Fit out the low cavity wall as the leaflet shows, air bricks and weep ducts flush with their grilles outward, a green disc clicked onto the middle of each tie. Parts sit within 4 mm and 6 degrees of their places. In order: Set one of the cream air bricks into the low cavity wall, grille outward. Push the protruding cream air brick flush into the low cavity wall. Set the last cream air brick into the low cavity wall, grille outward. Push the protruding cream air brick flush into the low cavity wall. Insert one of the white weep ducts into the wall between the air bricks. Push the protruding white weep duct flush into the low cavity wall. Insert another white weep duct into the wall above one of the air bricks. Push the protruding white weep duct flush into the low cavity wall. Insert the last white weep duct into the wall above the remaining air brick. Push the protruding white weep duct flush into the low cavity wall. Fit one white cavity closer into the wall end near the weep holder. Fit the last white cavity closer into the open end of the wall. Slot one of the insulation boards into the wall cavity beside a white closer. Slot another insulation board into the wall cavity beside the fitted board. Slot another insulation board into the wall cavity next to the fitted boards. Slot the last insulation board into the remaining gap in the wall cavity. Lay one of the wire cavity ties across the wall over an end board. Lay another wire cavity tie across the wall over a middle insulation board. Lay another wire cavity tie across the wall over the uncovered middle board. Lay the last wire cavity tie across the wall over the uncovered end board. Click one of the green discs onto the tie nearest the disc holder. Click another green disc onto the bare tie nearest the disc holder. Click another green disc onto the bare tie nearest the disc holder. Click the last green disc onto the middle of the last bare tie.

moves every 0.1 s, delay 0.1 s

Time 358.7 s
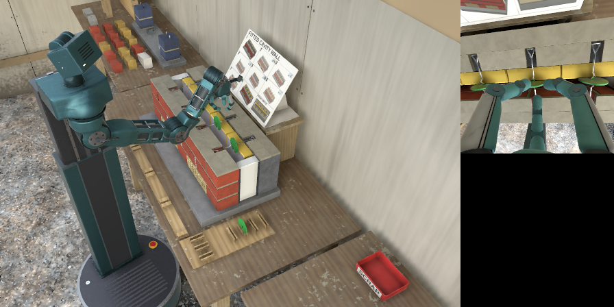C542 R500774628512598514487516402026t500478653i518511652m481511653e452769579

R526500450505504496500
R526500451504504496500
R526502450504503497500
R525503450503502498500
R524505450
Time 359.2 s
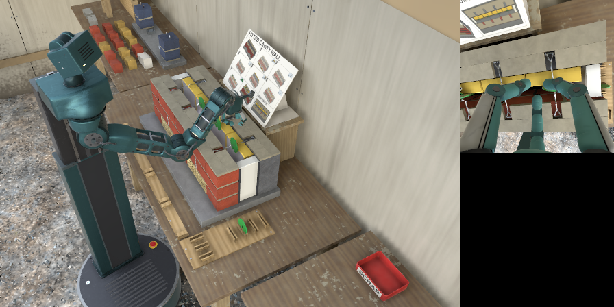C542 R515775600521595524481528406026t500478653i518511652m481511653e458774556

R523507450
R520512450499500501500
R518516450497499502500
R514521451496498503500
R512525452495497503500
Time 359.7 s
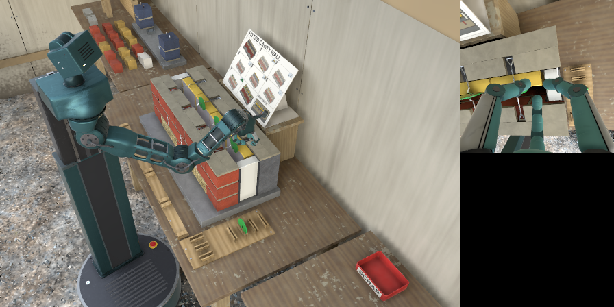C542 R526780574520596522481526405026t500478653i518511652m481511653e461772540

R508530455494496504500
R504534457494495505500
R500538461493495505500
R497541464493495505500
R493543468493495505500
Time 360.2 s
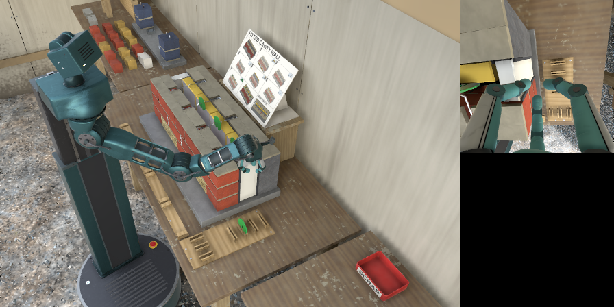C542 R529796553511598514486516402026t500478653i518511652m481511653e461772532

R491545470493496505500
R489547472493496504500
R488547474494496504500
R488548475496497503500
R489546477497498502500
